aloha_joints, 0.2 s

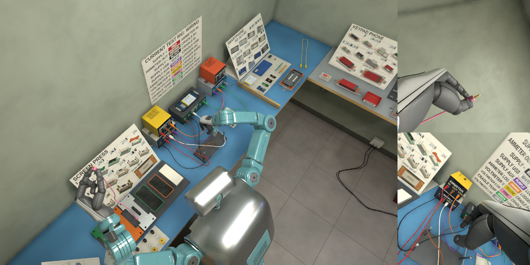R joints 152 73 -83 123 -83 99 -125, 469 -309 223, 0 4 -100, 100 -7 -1, 11, tips 15 29 124, 15 65 125, 6 44 74. L joints 160 42 -40 75 -113 71 -52, 430 276 758, 44 -77 47, -86 -50 -2, 1, tips 16 -34 124, 16 -55 126, 6 -46 63. Torso joints 92. Base. Camera -6 331 1474, 34 -41 -85, -78 -62 -1
[2.791, 0.727, -0.704, 1.312, -1.969, 1.248, -0.913, 0.01, 0.016, -0.034, 0.124, 0.016, -0.055, 0.126, 0.006, -0.046, 0.063, 2.650, 1.268, -1.454, 2.143, -1.455, 1.722, -2.180, 0.11, 0.015, 0.029, 0.124, 0.015, 0.065, 0.125, 0.006, 0.044, 0.074, 0.092, 0.000, 0.000, 0.000]

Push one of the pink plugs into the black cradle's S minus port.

[2.825, 0.711, -0.688, 1.310, -1.926, 1.298, -0.912, 0.00, 0.016, -0.043, 0.121, 0.018, -0.045, 0.123, 0.006, -0.046, 0.063, 2.650, 1.268, -1.455, 2.143, -1.455, 1.721, -2.180, 0.11, 0.015, 0.029, 0.124, 0.015, 0.065, 0.125, 0.007, 0.044, 0.074, 0.092, 0.000, 0.000, 0.000]
